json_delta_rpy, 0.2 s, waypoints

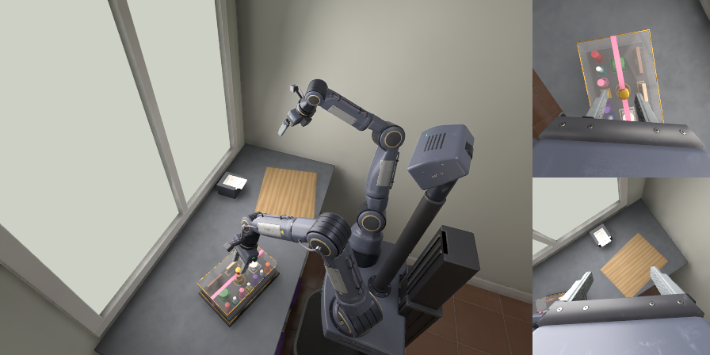R 463 -323 512, 41 -23 -88, -49 -87 0, 105. L 504 151 172, 20 27 -94, 80 -61 -1, 49. Base. Camera 219 627 1169, 25 -67 -70, -94 -35 0

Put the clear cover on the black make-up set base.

{"right": {"position": {"x": -0.1, "y": 0.1, "z": 0.1}}, "left": {"position": {"x": -33.8, "y": 4.1, "z": 36.6}, "rotation": {"roll": -2.1, "pitch": 2.0, "yaw": 0.5}}, "base": {"forward": 0.0, "left": -0.1, "turn_left": 0.0}}
